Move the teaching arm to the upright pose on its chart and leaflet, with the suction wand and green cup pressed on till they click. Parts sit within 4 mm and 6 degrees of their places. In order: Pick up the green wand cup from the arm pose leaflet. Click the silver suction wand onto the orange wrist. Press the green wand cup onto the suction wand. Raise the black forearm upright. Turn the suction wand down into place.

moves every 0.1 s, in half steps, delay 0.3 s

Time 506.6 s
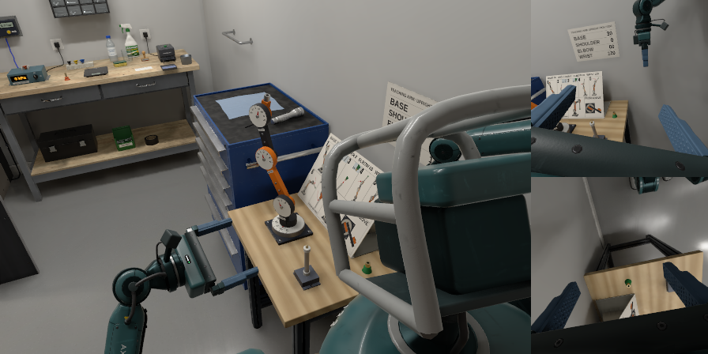C532 R588648418500600499407500462110e640565371 L481629390586508550545536418110e432673305

hold
B501501499
B502504495
B504509489
B506514484
B508518479
B510522474
B512526469
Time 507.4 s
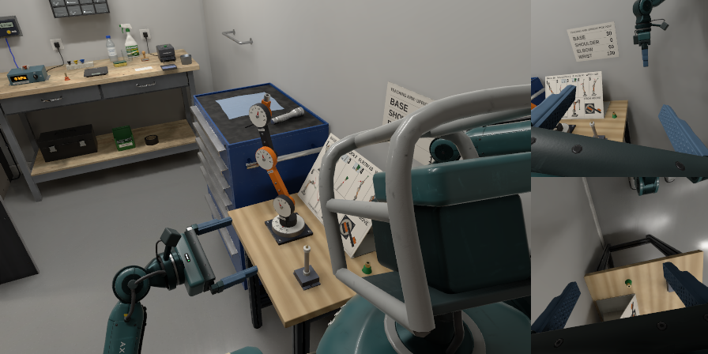C532 R588648417500600499407500464110e639565370 L481629391587508549543536418110e430673307

B514529466
B515531463
B516534460
B517535458
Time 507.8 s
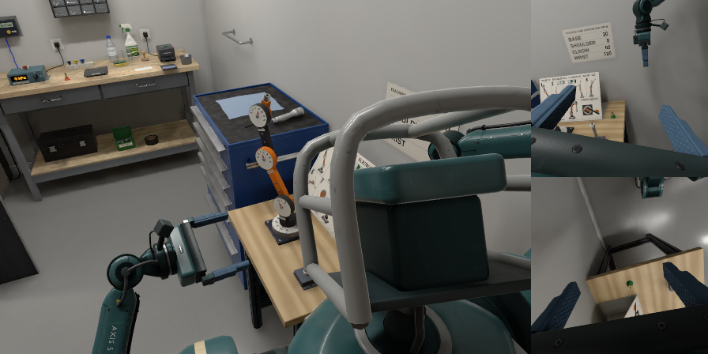C532 R586648414500600499404500471110e634565363 L477629396590508543537536415110e420673316

B518537456
B519538454
B519538454
B519538454
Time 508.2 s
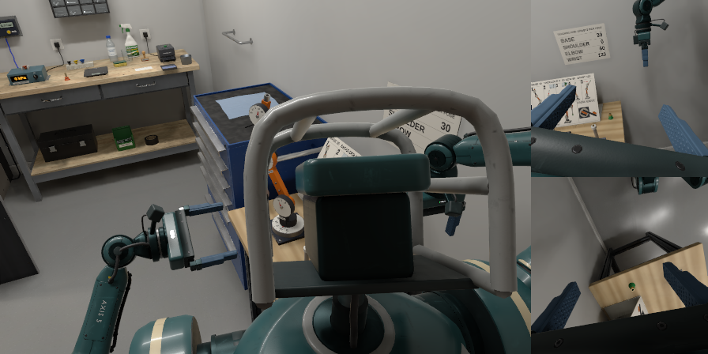C532 R583647410500600499402500482110e624565354 L473629404594508532527536411110e407673331

B518537456
B517536457
B516534460
B515532462
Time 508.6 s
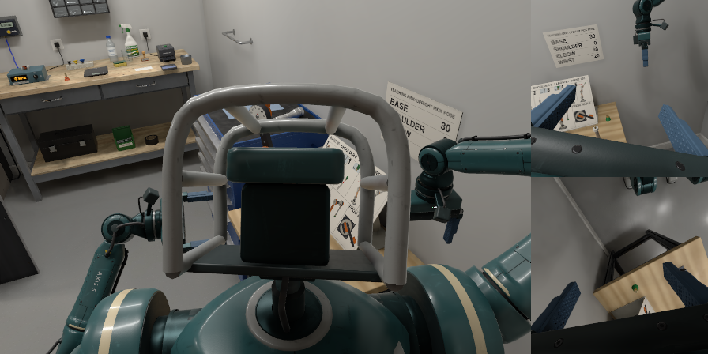C532 R578648405500600499400500497110e608565342 L468629416598508517513536408110e390673357

B514529465
B512525469
B511522473
B509518478
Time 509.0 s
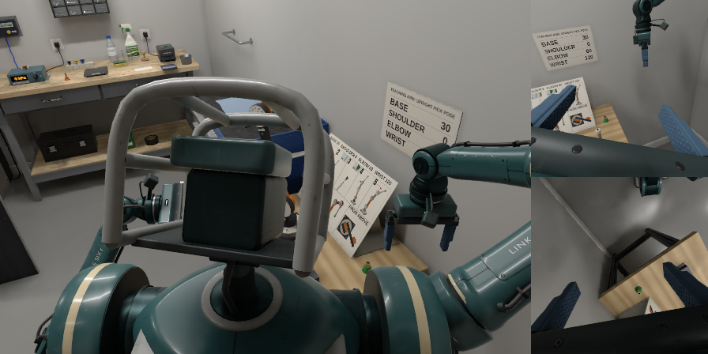C532 R573647402500600499400500509110e597565336 L466629426600508506502536407110e382673375

B506514483
B504510488
B502506494
hold
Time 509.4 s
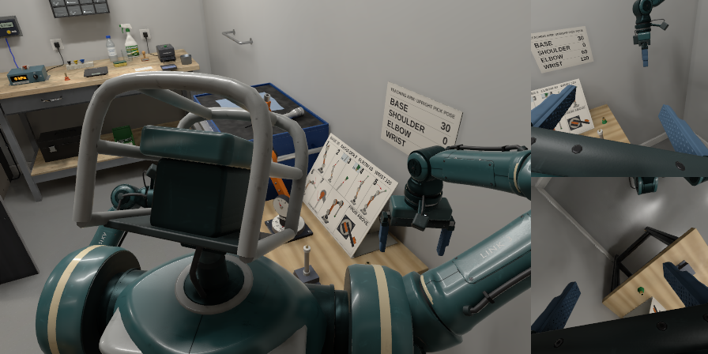C532 R571647400500600499401500515110e591565334 L465629432600508499496536407110e379673384

hold
hold
hold
hold
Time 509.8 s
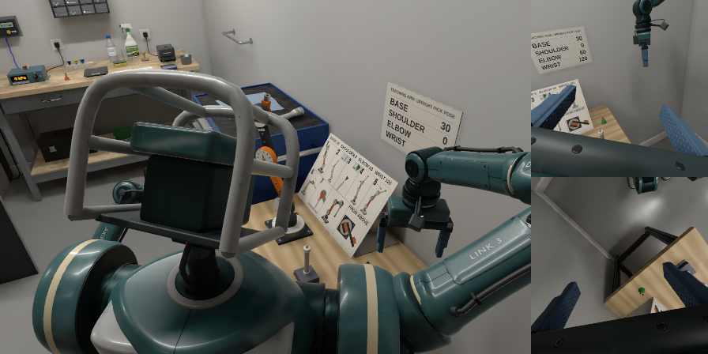C532 R570647400500600499402500518110e589565332 L465629434600508496494536407110e377673388

R499504503503492498460 L505512504498498501460
R499508506506482499460 L510524505497498502460
R500510507508476497460 L514532508495498503460
R498512508510472496460 L515534509495496503460
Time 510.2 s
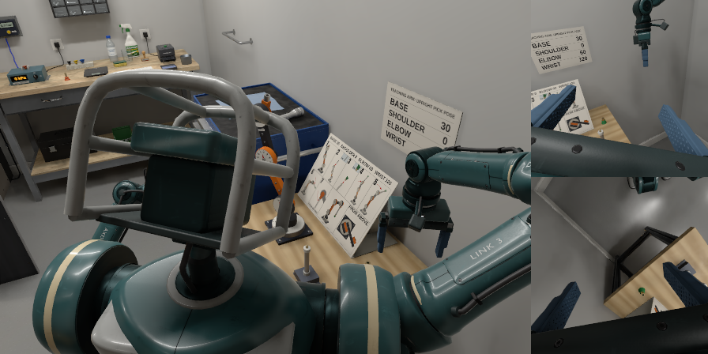C532 R570648400500600500401500517110e589565332 L465629433600508497494536407110e377673388

R497514511514466496460 L517540513495496503460
R499518513516460495466 L518548514494496506461
R498522515517454494500 L521552515493494507500
R497524518519448493500 L521554515492494505500
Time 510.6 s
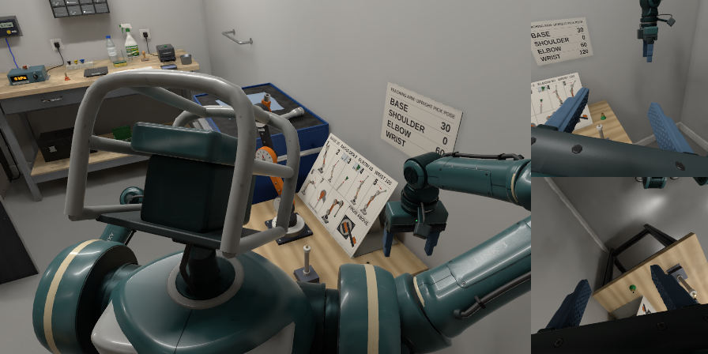C532 R569650401502600506400502498075e591568332 L468636435600510499495533406074e378675387

R497524518521444492500e523534483 L522556517492494505500
R496528519522440491500e526540481 L524558516493494507500
R494530520527438490500e528548480 L524558516493494507500
R492530521527438490500e529554479 L524558516492494505500
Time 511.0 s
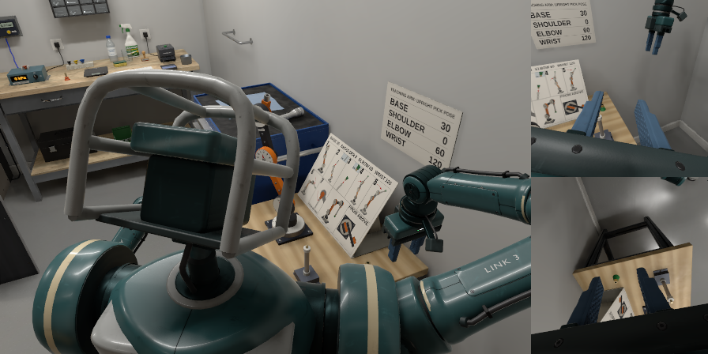C532 R569654405501598520407508465046e595574329 L472647438599514501498527404039e380677385

R492530521528438487500e526556481 L524558516492492505500
R493532523529438486500e522556482 L522558517492492505500
R493534523531440485500 L522558517492494505500
R492536524532442483500 L524558516492494505500
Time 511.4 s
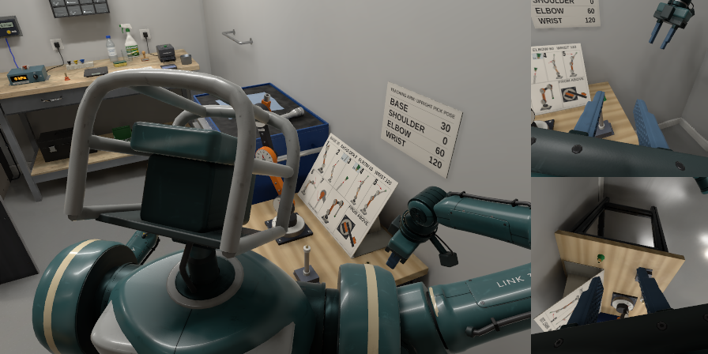C532 R567661409494592538432524430046e601583325 L477660442598518505501522402039e383679383

R491540527531444478500 L524558516493492507500
R494544528533450474500 L525556517493492507500
R494548528534458472500 L525556517492492505500
R492550529531466467500 L527556516493492504500
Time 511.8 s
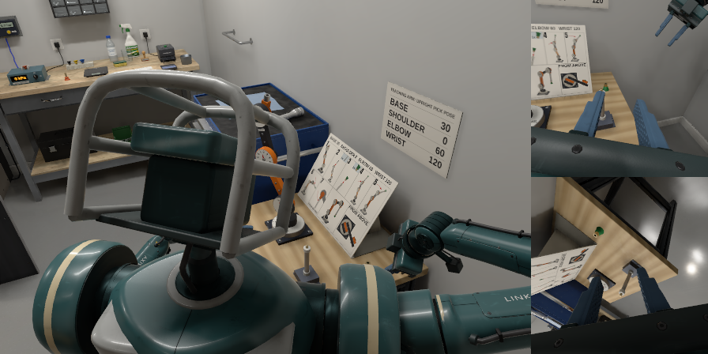C532 R566668414484583553471548417046e605594322 L482672445597522508505516401039e387682383

R497556530527480460500 L524556516493492504500
R502558534522494453500e493686497 L527554516492494505500
R506562536515506446500e468704513 L528554515492494505500e534512502
R506564539508514438500e442698536 L531554516493492504500
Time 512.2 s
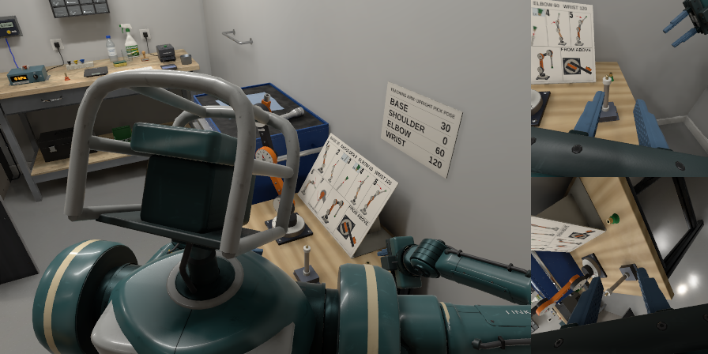C532 R564678421484573567508568427046e609609323 L488684448596527512510511401039e391684382

R506568536499518434500e423676555 L532552518493492504500
R504566537491518433500e418642568 L532550518493492504500
R504564537486508433500 L533546515493494504500
R503560538482494433500 L535542514495494503500
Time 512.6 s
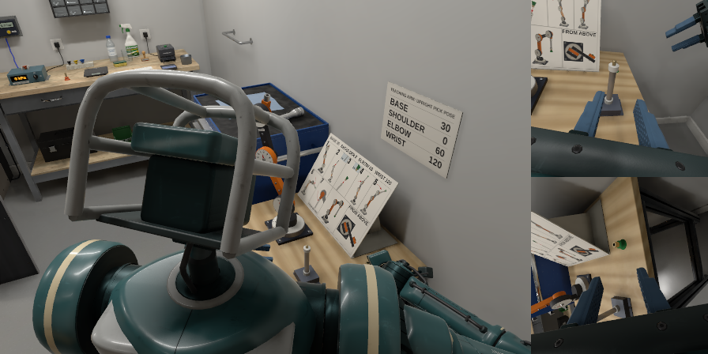C532 R565693429520565573536564432046e599658329 L495697452594531516515505401039e400687383

R504554537482480438500 L535538514498496504500
R504548540483472442500 L533534512497496502500
R503546543485464450500 L532528510497496502500
R501542544491460459500 L531524509
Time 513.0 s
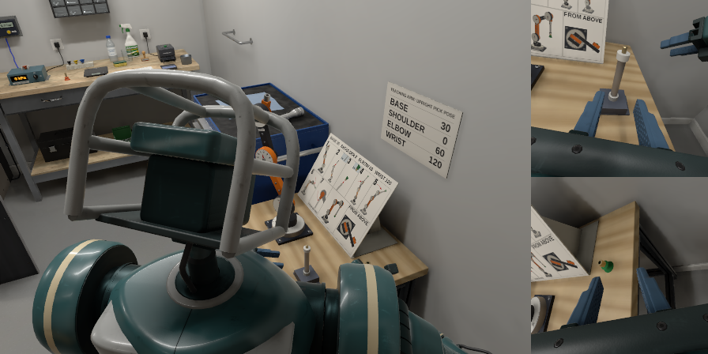C532 R566705437546558567558538428046e588671339 L501705455593533518518501402039e405688384

R503538543495460470500 L527516509
R503534543498462478500 L523512507
R506528539500468486500 L521510503
R505522535501474494500 L518510503
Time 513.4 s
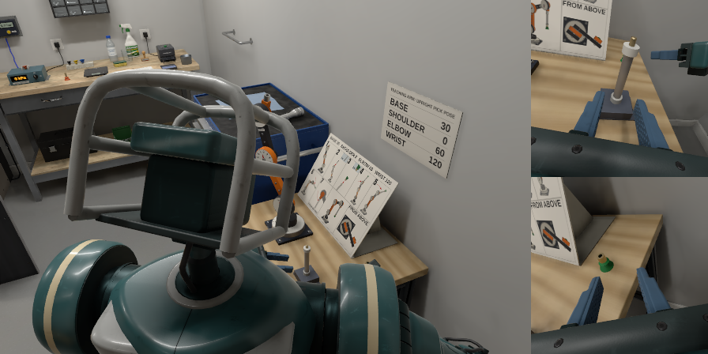C532 R566714446546547575583507445046e586672346 L508711457592535519520500402039e412688386

R505516527502480499500 L511506503
R504510521501484502500 L504502502
R502506511
hold
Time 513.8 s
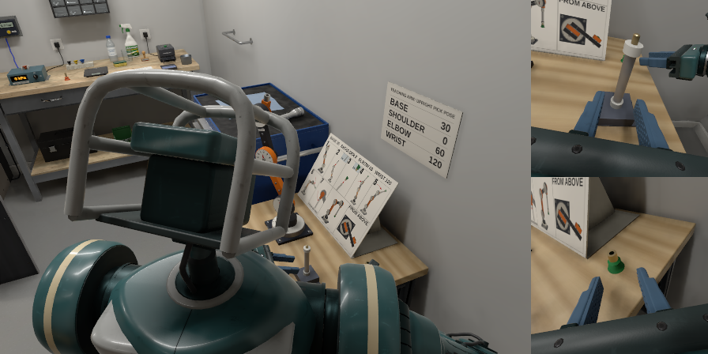C532 R567720454533543584593499464046e587671348 L513713458592535519520500402039e417687388

hold
R500500500500500500500
R501500502 L502500499
R504500514 L513504501
R505502527501500502500 L525510503
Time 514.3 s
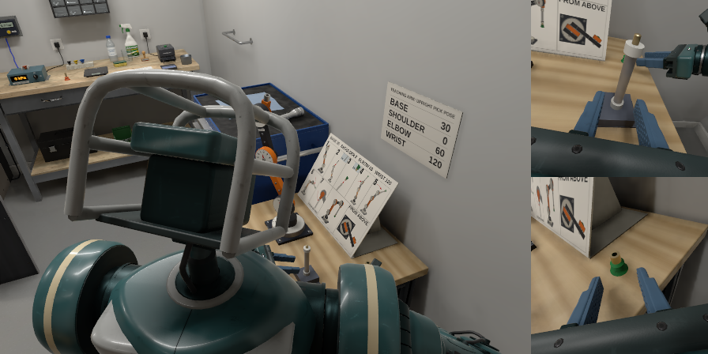C532 R567721456528543586595500469046e588670349 L513713458592535519520500402039e417687388

R507508538 L535514507
R511512540 L538516507498500501500
R512514538 L536514508
R510514531 L532514506
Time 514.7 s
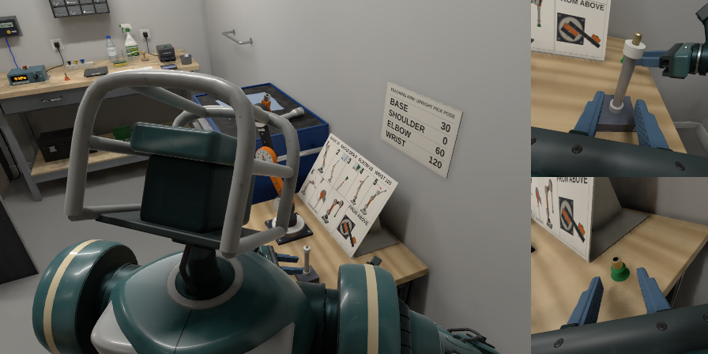C532 R568721460528543586595501469046e587670350 L516714458592535519520500402039e420687388

R506512525 L527510505
R506508517 L518506503
R504504510 L509504504
hold
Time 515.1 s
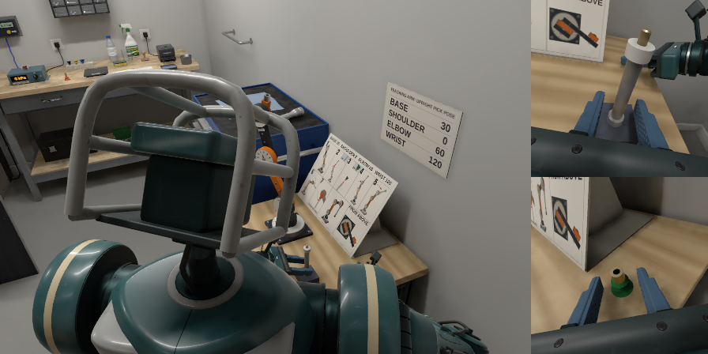C532 R570724467528542586595501469046e583671356 L523717460592535518520499402039e427685391

hold
R500500500502500499467 L500500500500500500460
hold
hold
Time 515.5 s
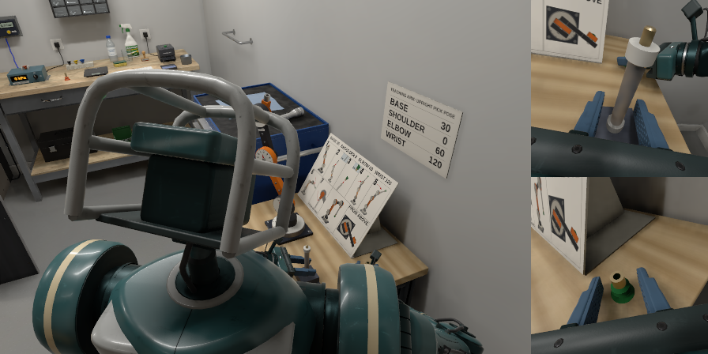C532 R571725469528542586595501469046e582672358 L525718460592535518520499402039e430684392

hold
hold
hold
hold
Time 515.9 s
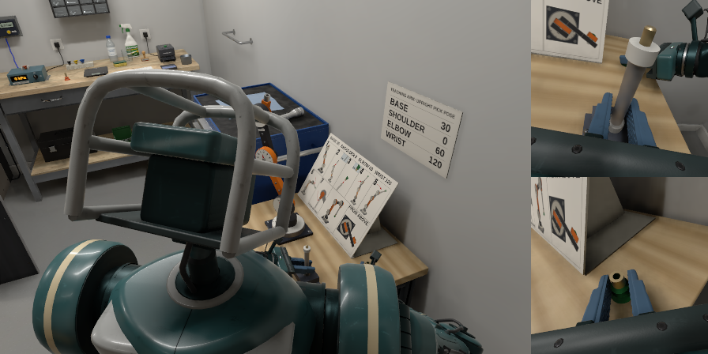C532 R571725469528542586595500469022e581672358 L525718460592535518520499402015e430684392

hold
hold
R499480498 L500480500
R495458496 L499460498
R486434500 L499440498
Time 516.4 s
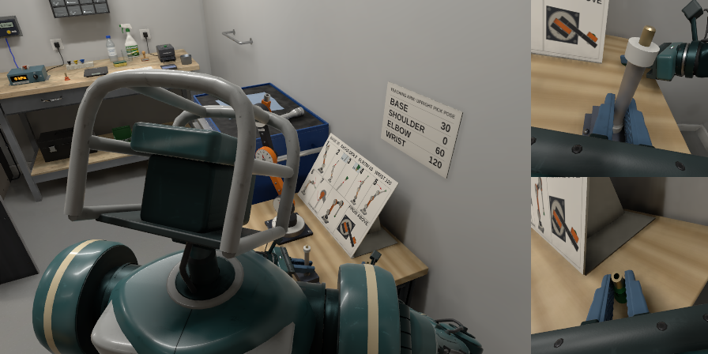C532 R571725469528542586595500469016e581672358 L525718460592535518520499402014e430684392

R475420506501500502500 L497428499500498500500e482500504
R464404513505500508500 L497414502500496500500
R457396518512500519500 L492410503499492503500
R457404518517500532500 L489406505500490504500
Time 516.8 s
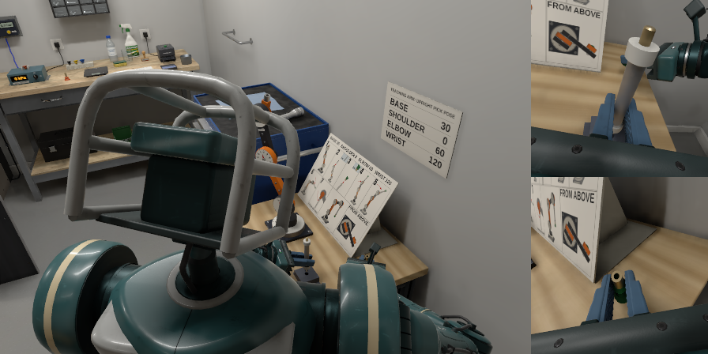C532 R569715469528542587595501469016e585669357 L525709460592536519520500402014e427684393

R460416518524500542500 L487404506500488504500
R461420517527498551500 L482402509500486504500e497490514
R460422515529496557500 L478406509500484507500
R462424514527496561500 L473408510500484507500
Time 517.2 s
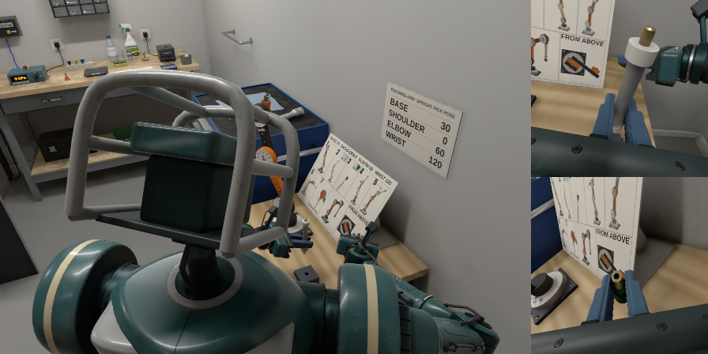C532 R560695472521538590593519470016e587665359 L523690461589538525527500404014e422683395

R459422514525494562500 L468406513500484507500
R459422514522490562500 L465410515499484506500
R459422514520488563500 L462412514500484504500
R459420514517486565500 L460412515501484506500
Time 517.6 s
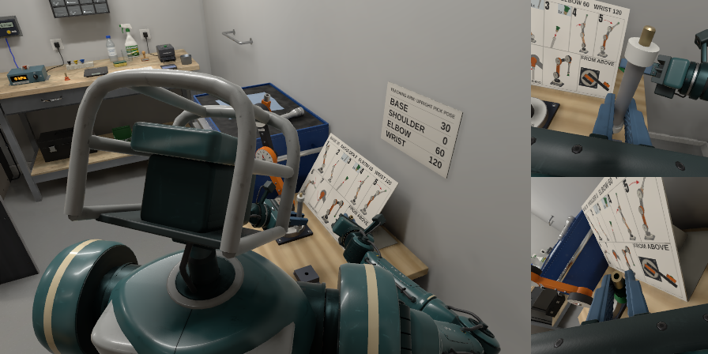C532 R552678475506525597576561480016e587667357 L518670463584542535538502407014e422680399

R459420514515484566500 L456412516501484506500e504466537
R461420513513482565500 L454414517500484507500e504462537
R461420513510480565500 L454416517500484507500
R462420512508478561500 L455416519501484506500
